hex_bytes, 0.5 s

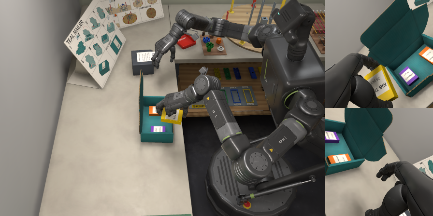R 31 1001 1167, -7 100 -5, -81 -9 -57, 74, tips 14 2 124, 24 91 125, 6 91 125, -10 40 66, -22 39 60. L 63 955 814, -4 100 1, 98 4 -18, 77, tips 15 -3 125, 23 -97 127, 7 -93 126, -10 -43 56, -22 -42 51. Base. Camera 1922, 2 75 66, 100 -2 0

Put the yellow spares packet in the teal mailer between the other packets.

7FC7FD7FB80080080039F800800800800800800800800800800800800800800800BCB59CB8C7947EB6245A5800800800800800800800800800800800800800800800800800800
